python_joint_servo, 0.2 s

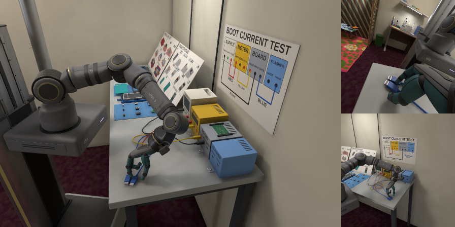R joints 154 -75 115 80 33 90 154, 409 -176 22, -5 -35 -94, -99 14 0, 15, tips 12 20 104, 13 59 105, 5 36 62. Torso joints 519. Base. Camera 566 -667 541, -9 87 -49, 99 11 2
arm.servo_j([2.695, -1.313, 2.002, 1.403, 0.577, 1.573, 2.688])
arm.gripper.move(0.015)
arm.move_thumb(0.012, 0.020, 0.104)
arm.move_index(0.013, 0.059, 0.105)
arm.move_middle(0.005, 0.036, 0.062)
torso.move(0.519)
base.move(0.000, 0.000, 0.000)

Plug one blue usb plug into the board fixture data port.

arm.servo_j([2.665, -1.304, 1.999, 1.466, 0.581, 1.540, 2.676])
arm.gripper.move(0.016)
arm.move_thumb(0.013, 0.019, 0.105)
